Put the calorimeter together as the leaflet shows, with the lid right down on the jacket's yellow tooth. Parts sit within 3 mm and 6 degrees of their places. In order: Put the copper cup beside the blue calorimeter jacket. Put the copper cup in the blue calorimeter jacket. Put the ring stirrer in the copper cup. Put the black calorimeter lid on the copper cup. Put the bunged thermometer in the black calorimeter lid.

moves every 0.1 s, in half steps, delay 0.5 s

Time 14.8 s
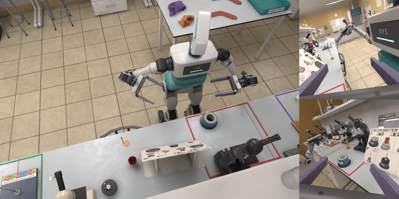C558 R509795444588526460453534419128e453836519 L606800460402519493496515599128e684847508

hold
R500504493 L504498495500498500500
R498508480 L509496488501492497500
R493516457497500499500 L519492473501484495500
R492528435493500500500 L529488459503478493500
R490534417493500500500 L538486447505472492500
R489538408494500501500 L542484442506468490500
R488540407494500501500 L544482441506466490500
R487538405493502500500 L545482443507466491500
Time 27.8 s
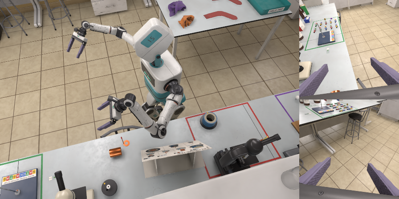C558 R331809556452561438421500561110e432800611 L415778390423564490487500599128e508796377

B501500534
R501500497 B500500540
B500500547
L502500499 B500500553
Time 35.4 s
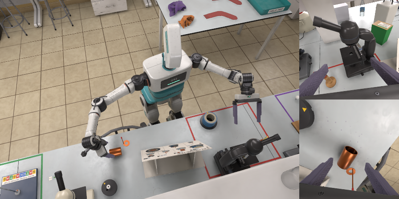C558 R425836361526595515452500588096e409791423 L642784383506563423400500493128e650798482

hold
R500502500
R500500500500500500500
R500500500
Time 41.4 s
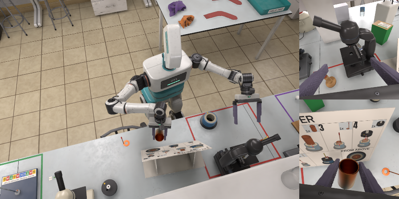C558 R511807370499596471400500503058e441763405 L642784383506563423400500492128e650798482

R573504536486468492500
R574504537485468490500
R575504539483468491500
R577504540485468490500
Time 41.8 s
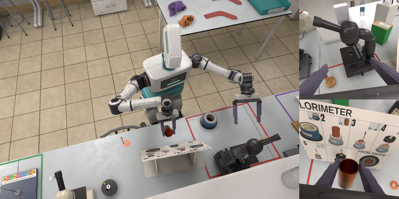C558 R526808377509591459402500478058e446761403 L642784383506563423400500492128e650798482

R577506540487468489500
R577506540487468489500
R578508542487468489500
R580508543487468487500
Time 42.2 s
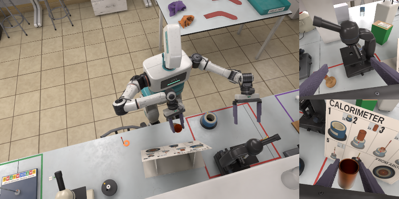C558 R542809385524585452411500455058e453761401 L642784383506563423400500492128e650798482

R580510543489468486500
R580508543489468486500e537516492
R581508545491468485500e535516493
R579510546490468483500e537524492
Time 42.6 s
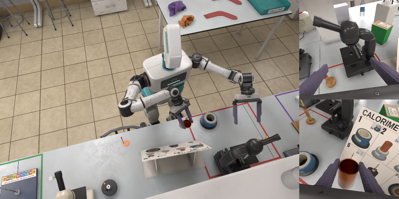C558 R559810394541577451424500435058e461762399 L642784383506563423400500492128e650798482

R579510546491468482500e536532490
R579510546492468484500e537534492
R579510546494468482500e538540494
R576510545494470482500e535544493
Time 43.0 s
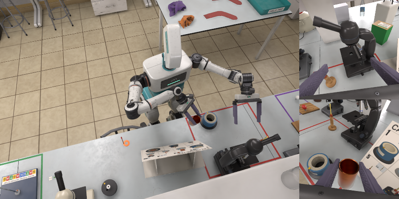C558 R577812403560567456441500419058e470765397 L642784383506563423400500492128e650798482

R564514536495474484500e532544495
R550520529497480488500e523538496
R528526516500488493500
R510530506501496497500
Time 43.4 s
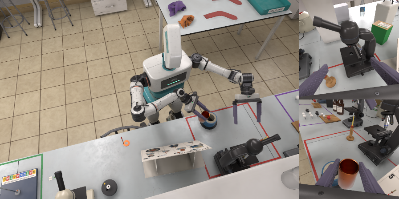C558 R594814413577556469462500407058e479771395 L642784383506563423400500492128e650798482

R502518499
hold
hold
hold
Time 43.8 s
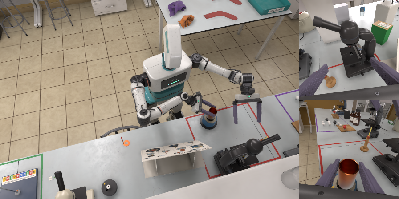C558 R608818422587546483481500402058e486780394 L642784383506563423400500492128e650798482

R500500500
R497502499
R492506498499500498500
R489512497
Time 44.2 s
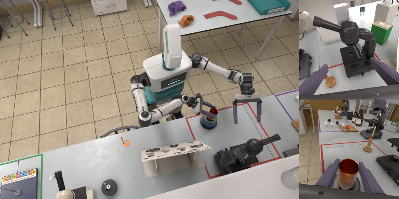C558 R610822423588545485483500401058e487784393 L642784383506563423400500492128e650798482

R495518499
R500528500
R500542500e504528500
R498556501
R494578501501500506500
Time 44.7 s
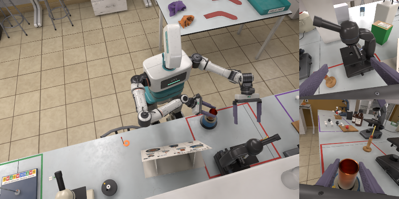C558 R609823422588544485483500401058e486785393 L642784383506563423400500493128e650798482

R489580502
R488560503
R497530502
R501510502
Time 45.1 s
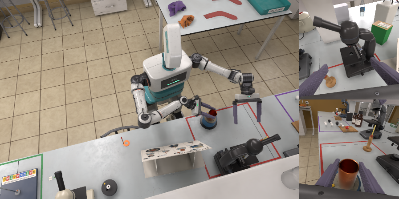C558 R609827422590542484483499401058e486790393 L642783383506563423400500493128e650798482

hold
hold
hold
R504496502
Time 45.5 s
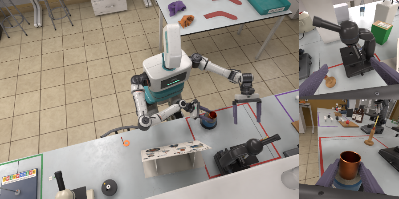C558 R608839422589543485483500401057e486799393 L641784383506563423400500493128e650798482

R505488501e503480498
R505474501499500498500
R503462501499500494500
R500456500498500489500
R496452500498500485500
R495456499498500485500e482500497
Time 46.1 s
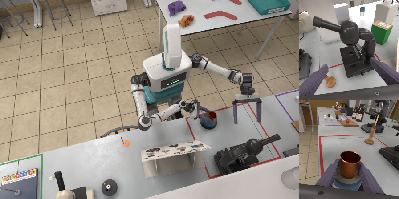C558 R608839422588545484483500401057e486799393 L642784383506563423400500492128e650798482

R496466500498500489500e487502498
R498482501499500494500e492500498
R500494500e497500499
Re497504499
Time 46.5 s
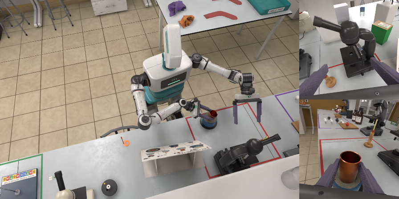C558 R608833422590542484483500401057e485796393 L642784383506563423400500492128e650798482

hold
hold
R486500497500498500500
R469500491500494500500
